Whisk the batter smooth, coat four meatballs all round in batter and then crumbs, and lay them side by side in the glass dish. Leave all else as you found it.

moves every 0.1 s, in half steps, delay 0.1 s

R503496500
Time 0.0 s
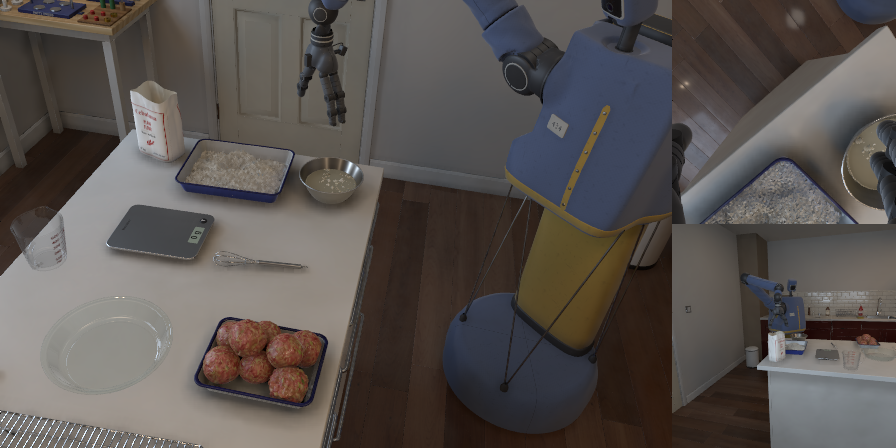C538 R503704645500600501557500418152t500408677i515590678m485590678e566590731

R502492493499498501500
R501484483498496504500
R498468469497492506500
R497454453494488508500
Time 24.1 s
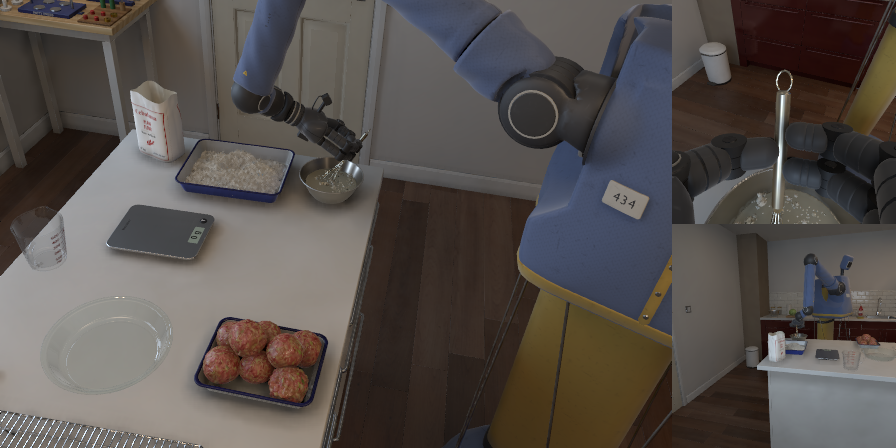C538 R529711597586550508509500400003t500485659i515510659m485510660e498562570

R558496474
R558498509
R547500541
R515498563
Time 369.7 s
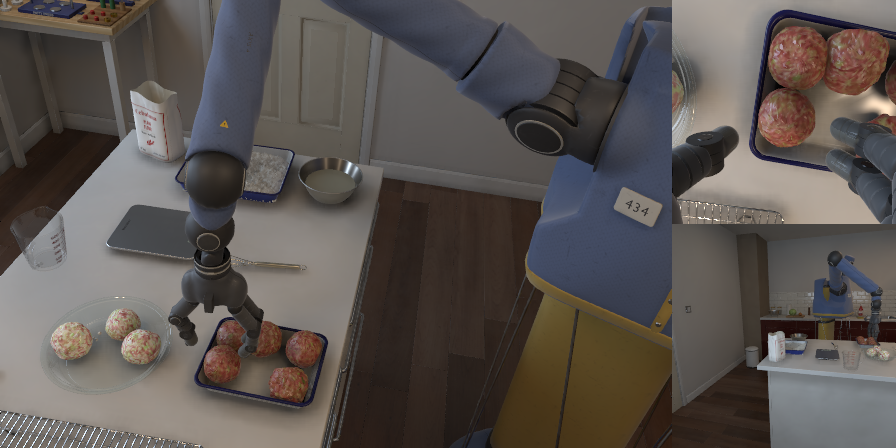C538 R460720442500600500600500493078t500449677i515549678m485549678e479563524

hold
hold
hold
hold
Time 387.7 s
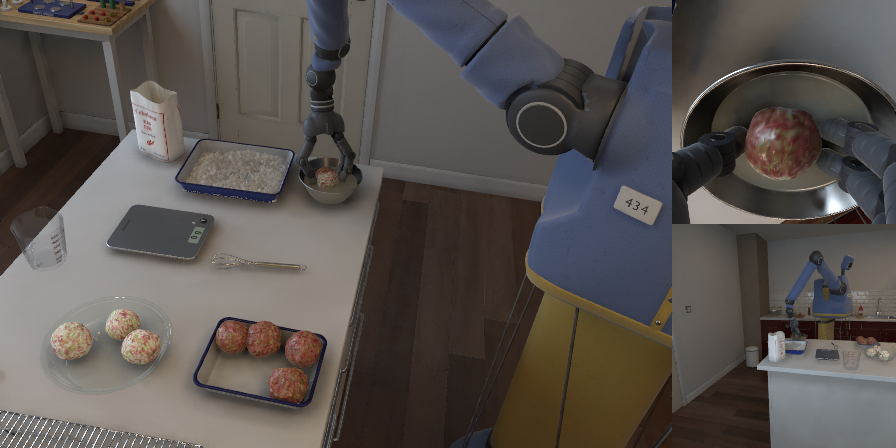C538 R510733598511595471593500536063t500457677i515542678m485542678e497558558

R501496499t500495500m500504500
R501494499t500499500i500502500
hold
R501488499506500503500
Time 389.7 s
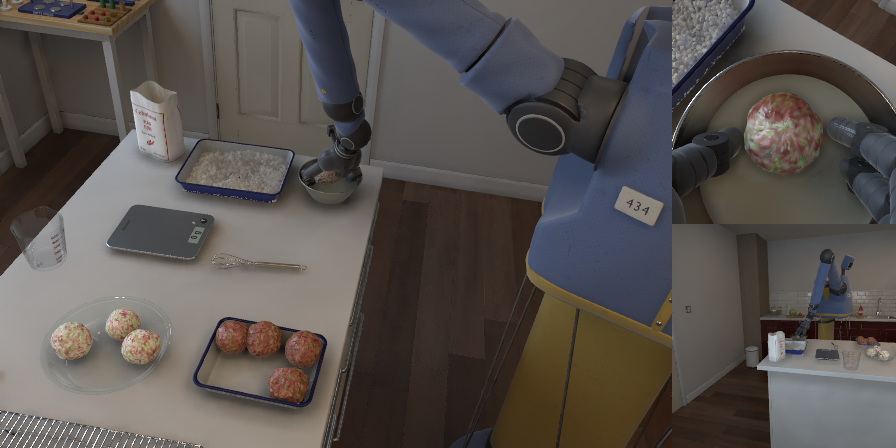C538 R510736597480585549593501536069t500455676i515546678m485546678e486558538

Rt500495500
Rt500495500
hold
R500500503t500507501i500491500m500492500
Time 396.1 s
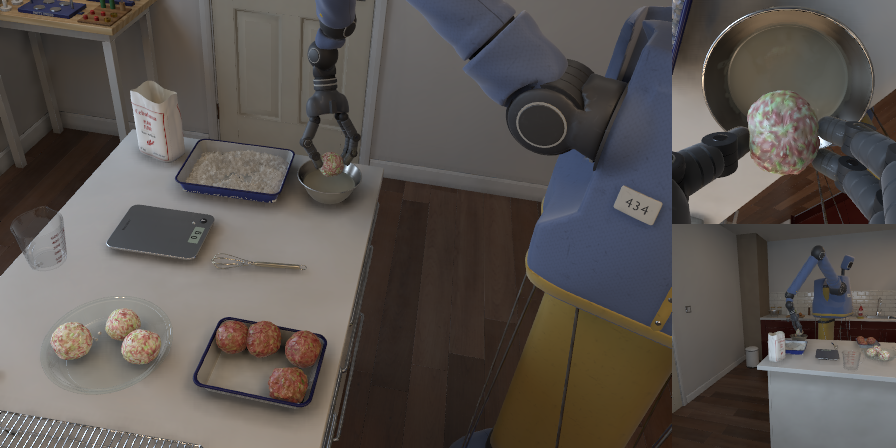C538 R512717594514592464593500536051t500463676i515537678m485536678e502547554

hold
hold
hold
hold
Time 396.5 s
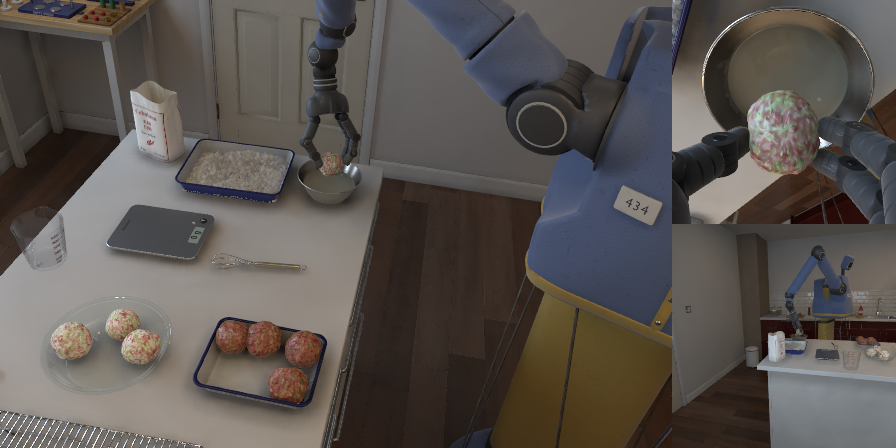C538 R512717594514592464593500536051t500463676i515537678m485536678e502547554

hold
hold
hold
hold
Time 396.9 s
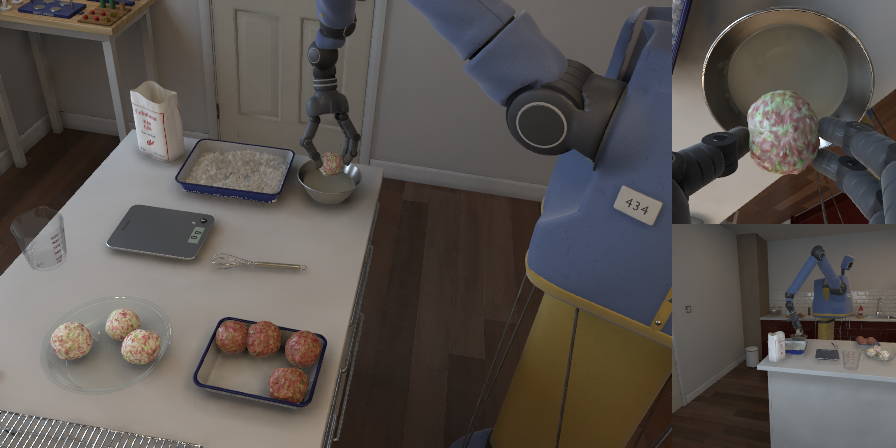C538 R512717594514592464593500536051t500463676i515537678m485536678e502547554

hold
hold
hold
hold
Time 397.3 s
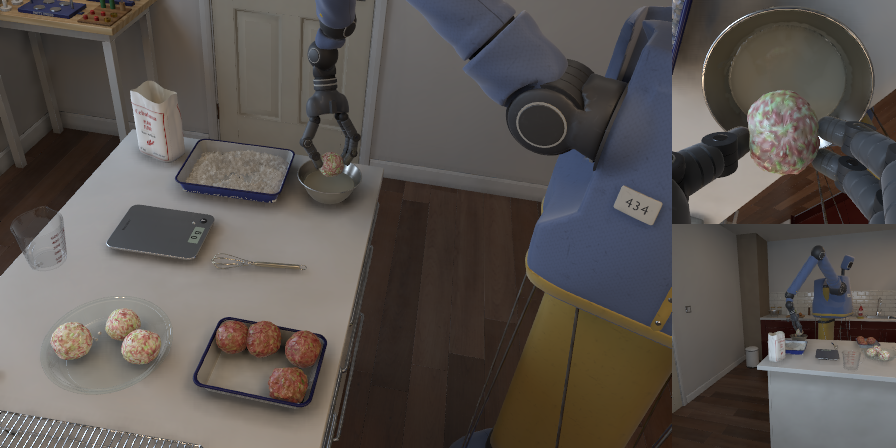C538 R512717594514592464593500536051t500463676i515537678m485536678e502547554

hold
hold
hold
hold
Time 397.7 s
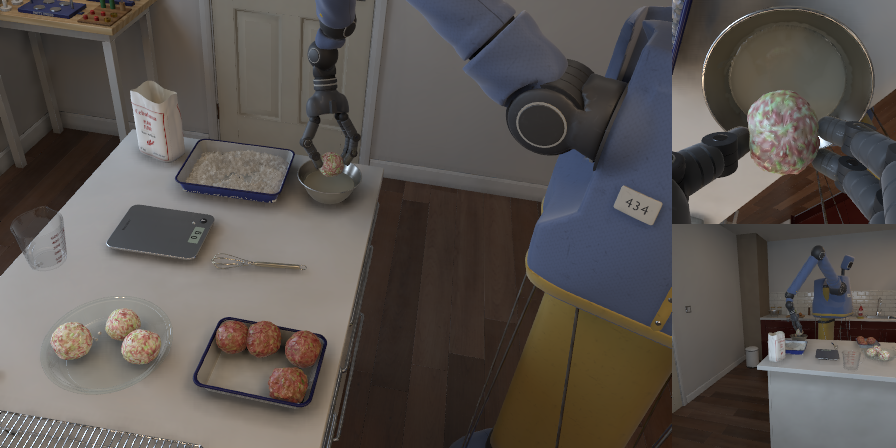C538 R512717594514592464593500536051t500463676i515537678m485536678e502547554

hold
hold
hold
hold
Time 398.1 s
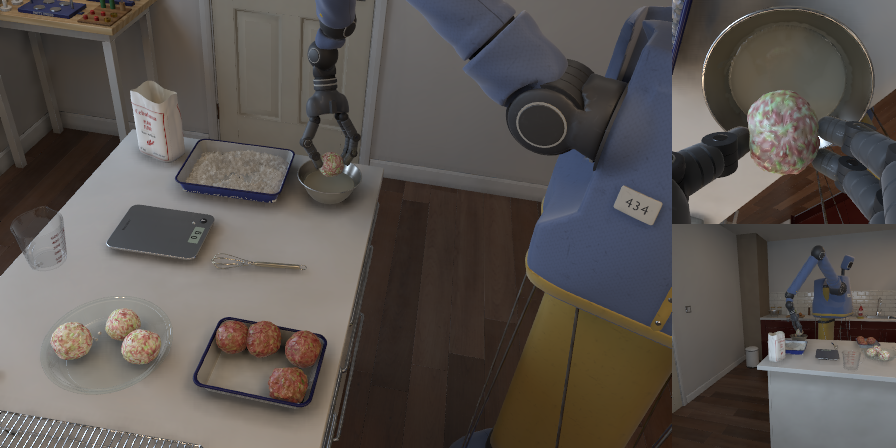C538 R512717594514592464593500536051t500463676i515537678m485536678e502547554

hold
hold
hold
hold
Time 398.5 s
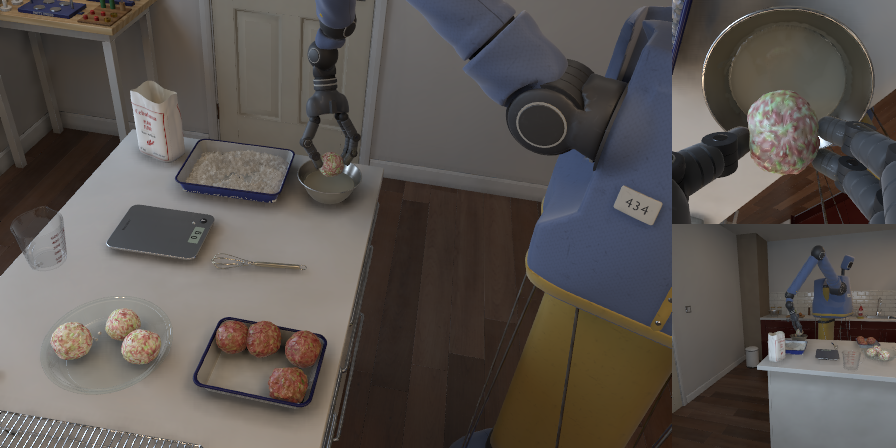C538 R512717594514592464593500536051t500463676i515537678m485536678e502547554

hold
hold
hold
hold
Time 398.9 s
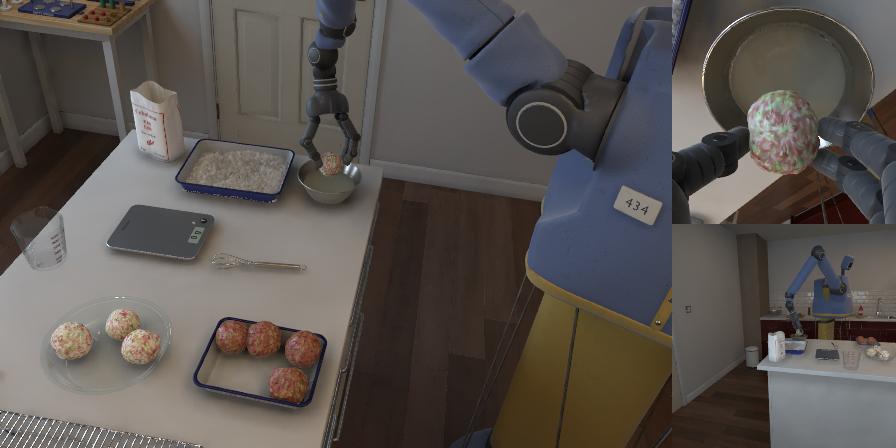C538 R512717594514592464593500536051t500463676i515537678m485536678e502547554

hold
hold
hold
hold
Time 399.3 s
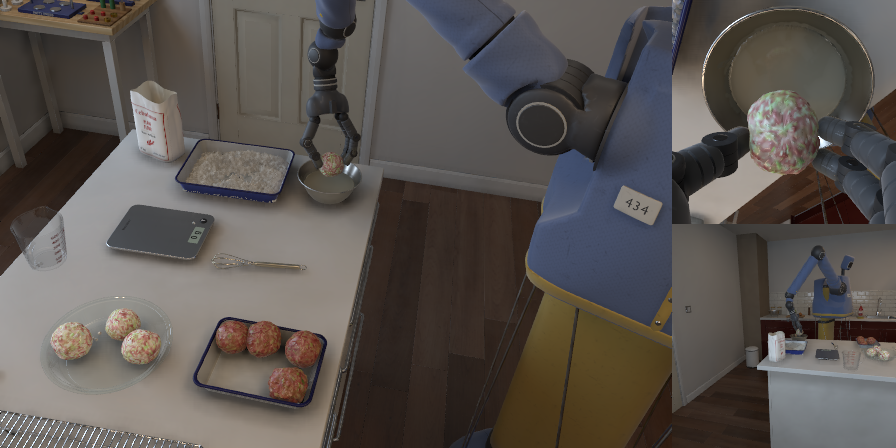C538 R512717594514592464593500536051t500463676i515537678m485536678e502547554

hold
hold
hold
hold
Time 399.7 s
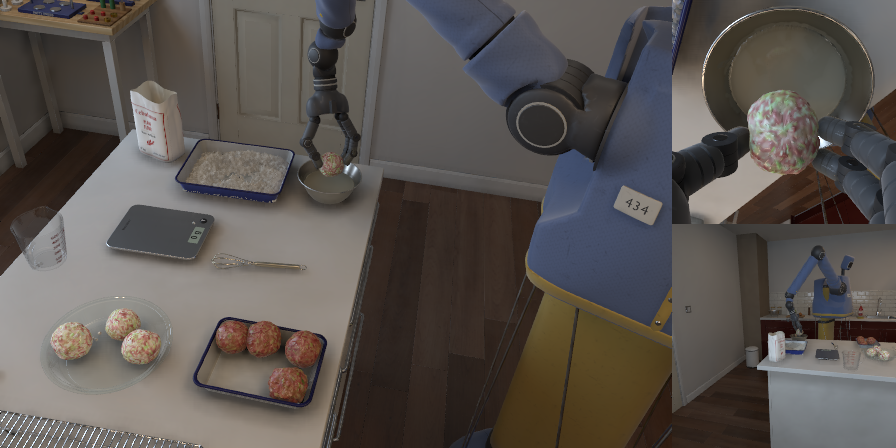C538 R512717594514592464593500536051t500463676i515537678m485536678e502547554

hold
hold
hold
hold
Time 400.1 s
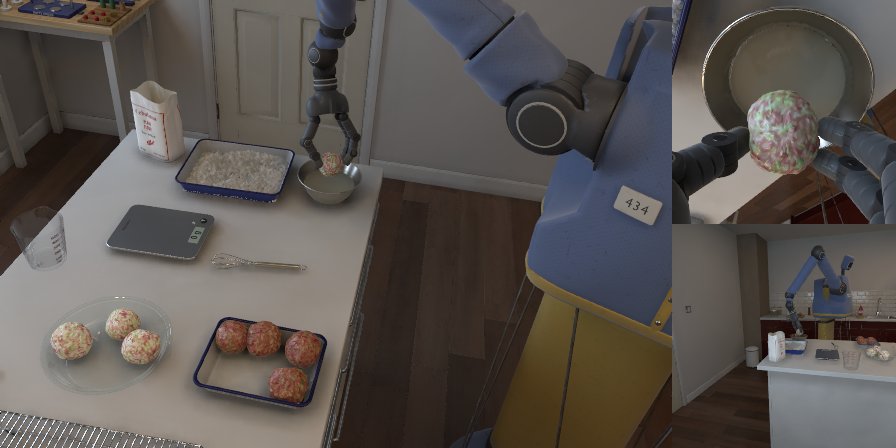C538 R512717594514592464593500536051t500463676i515537678m485536678e502547554

hold
hold
hold
hold
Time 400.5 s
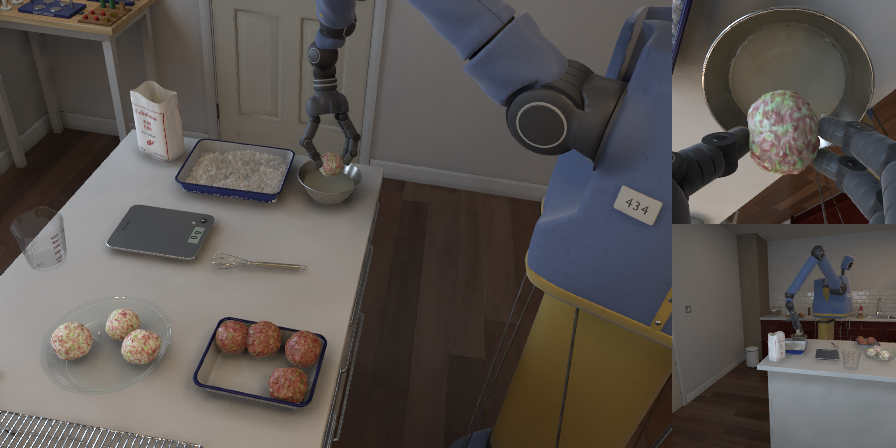C538 R512717594514592464593500536051t500463676i515537678m485536678e502547554

hold
hold
hold
hold
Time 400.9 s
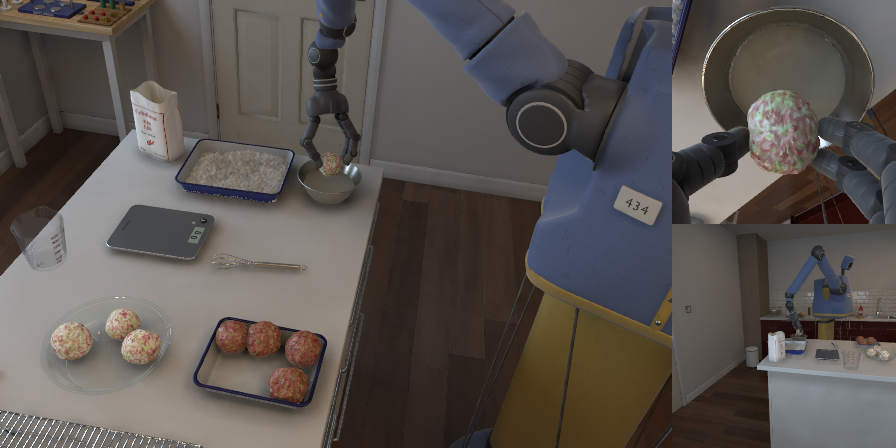C538 R512717594514592464593500536051t500463676i515537678m485536678e502547554

hold
hold
hold
hold
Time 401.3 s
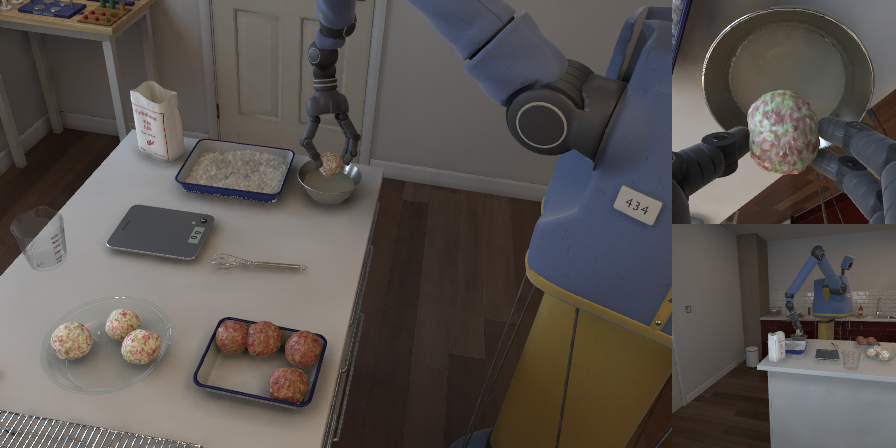C538 R512717594514592464593500536051t500463676i515537678m485536678e502547554

hold
hold
hold
hold
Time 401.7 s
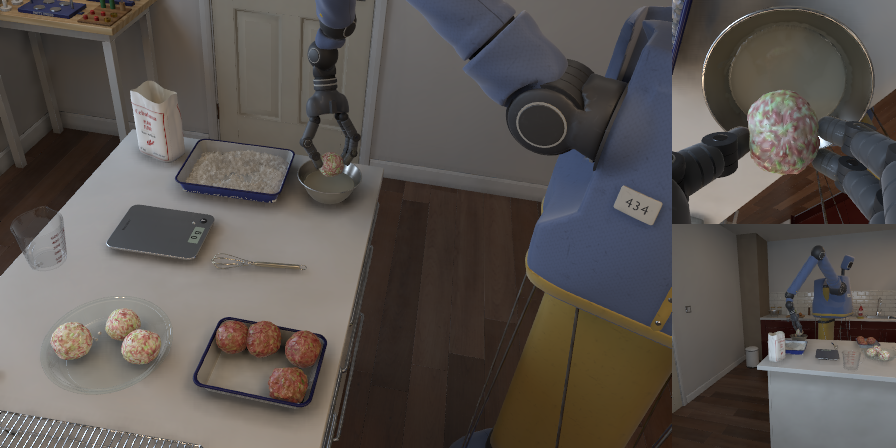C538 R512717594514592464593500536051t500463676i515537678m485536678e502547554

hold
hold
hold
hold
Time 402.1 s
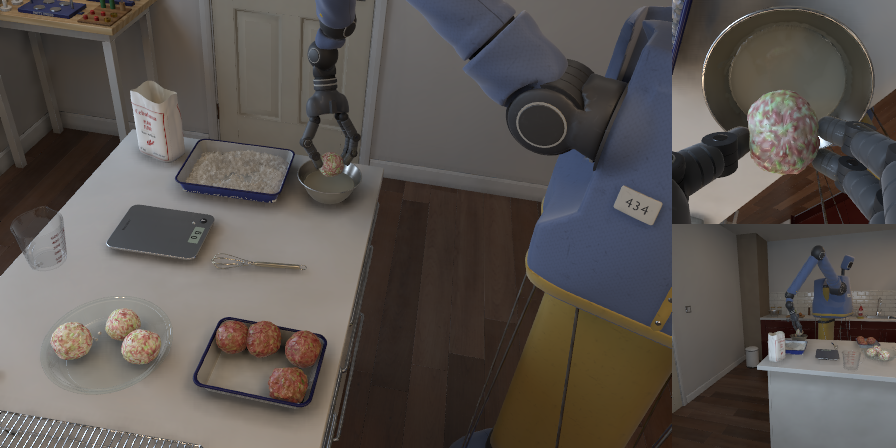C538 R512717594514592464593500536051t500463676i515537678m485536678e502547554

hold
hold
hold
hold
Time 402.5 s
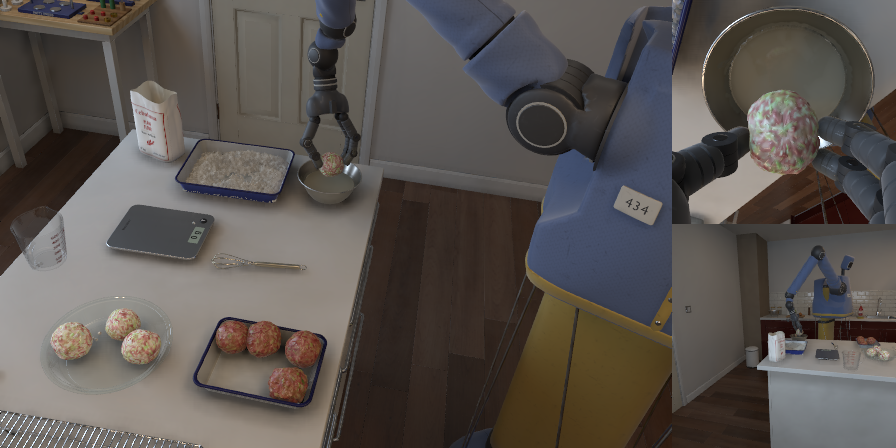C538 R512717594514592464593500536051t500463676i515537678m485536678e502547554

hold
hold
hold
hold
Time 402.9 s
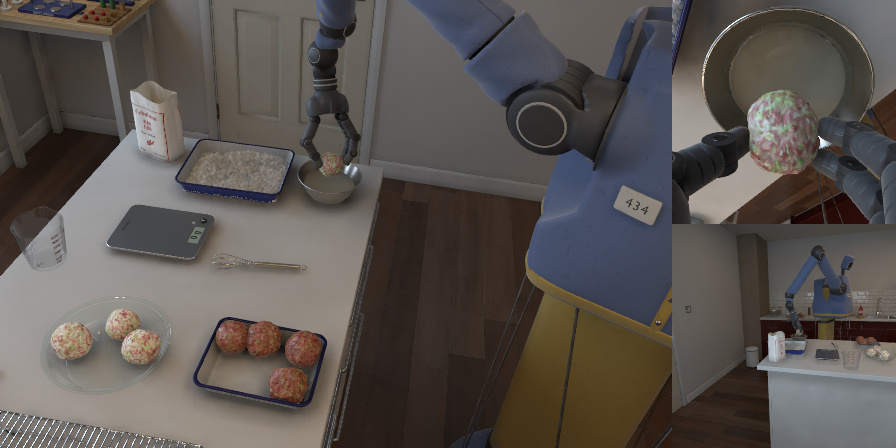C538 R512717594514592464593500536051t500463676i515537678m485536678e502547554

hold
hold
hold
hold
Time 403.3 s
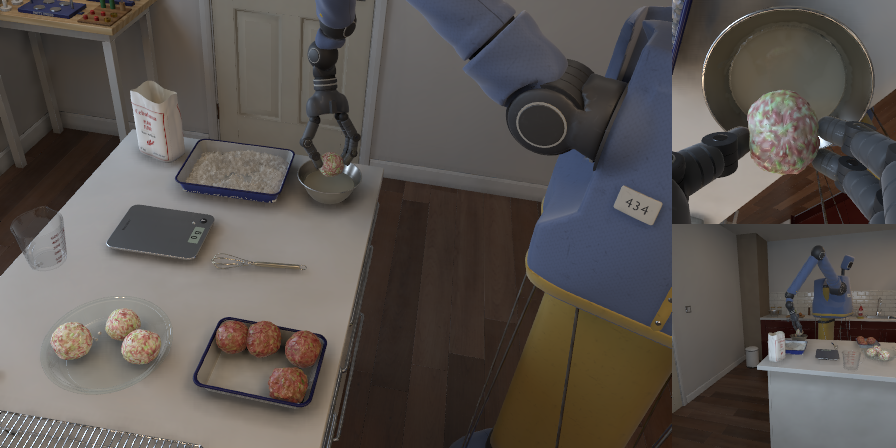C538 R512717594514592464593500536051t500463676i515537678m485536678e502547554

hold
hold
hold
hold
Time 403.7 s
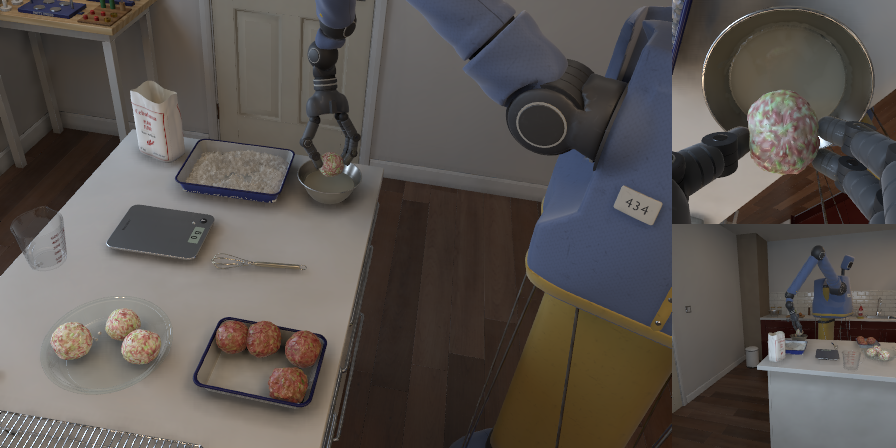C538 R512717594514592464593500536051t500463676i515537678m485536678e502547554

hold
hold
hold
hold
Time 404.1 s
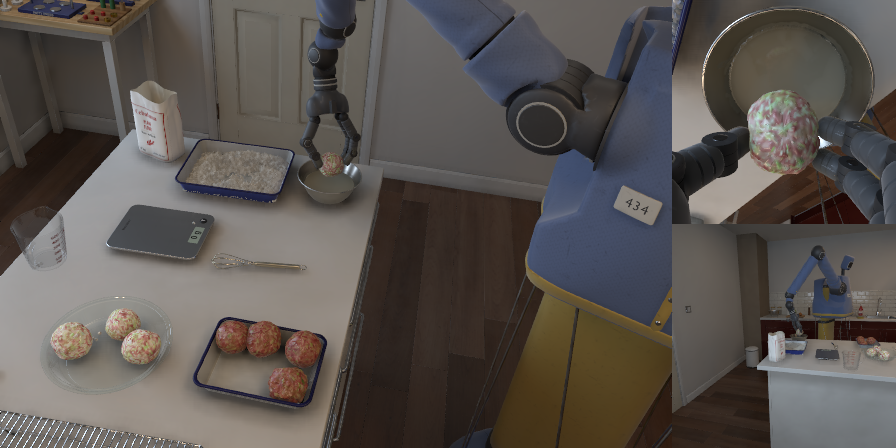C538 R512717594514592464593500536051t500463676i515537678m485536678e502547554

hold
hold
hold
hold
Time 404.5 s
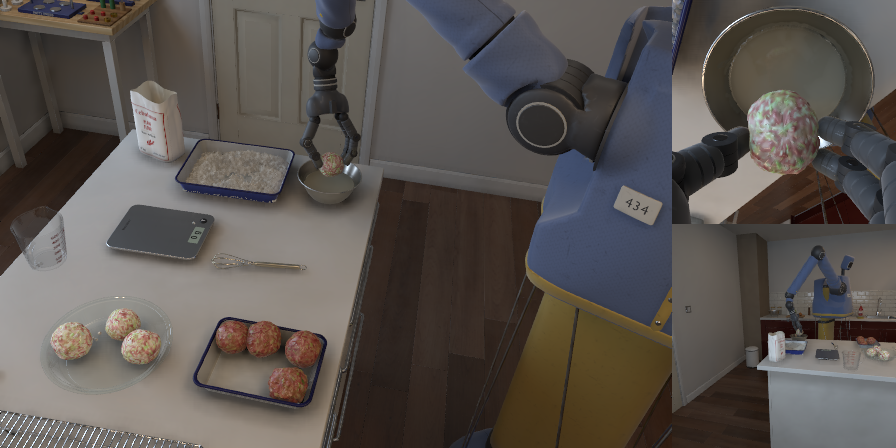C538 R512717594514592464593500536051t500463676i515537678m485536678e502547554

hold
hold
hold
hold
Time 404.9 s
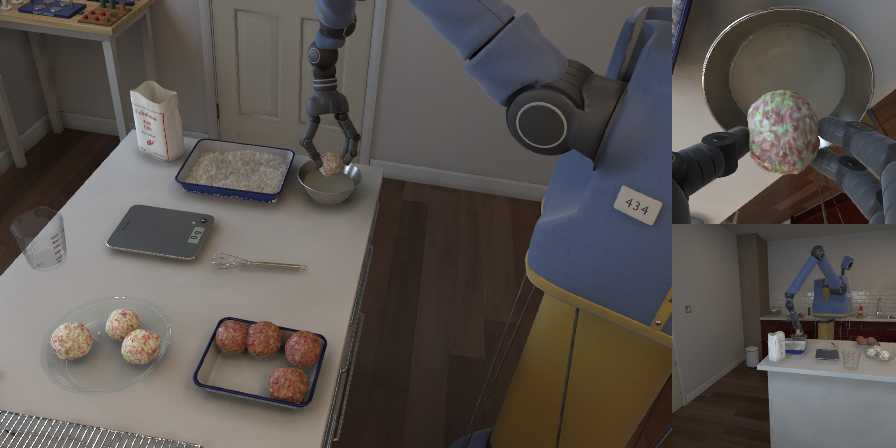C538 R512717594514592464593500536051t500463676i515537678m485536678e502547554

hold
hold
hold
hold
